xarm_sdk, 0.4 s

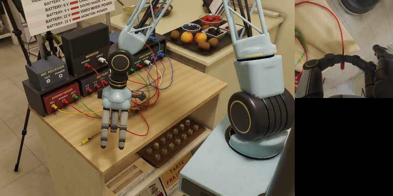R 518 112 121, 6 16 -99, -64 77 8, 0, tips 0 -13 158, 30 94 176, 0 7 160, -30 94 176. Camera -56 687 832, 48 -65 -59, -81 -59 0
arm.set_servo_cartesian([518.0, 112.3, 121.5, 175.3, 8.5, -141.0])
arm.set_gripper_position(0)
arm.move_thumb(0.0, -13.5, 157.8)
arm.move_index(30.3, 94.1, 176.4)
arm.move_middle(0.0, 7.2, 160.0)
arm.move_ring(-30.3, 94.2, 176.4)

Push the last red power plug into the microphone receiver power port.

arm.set_servo_cartesian([583.9, 95.3, 187.3, 175.5, 7.0, -155.9])
arm.move_thumb(0.0, -4.9, 152.8)
arm.move_index(30.3, 94.1, 176.3)
arm.move_middle(0.0, -6.4, 151.5)
arm.move_ring(-30.3, 94.9, 176.3)
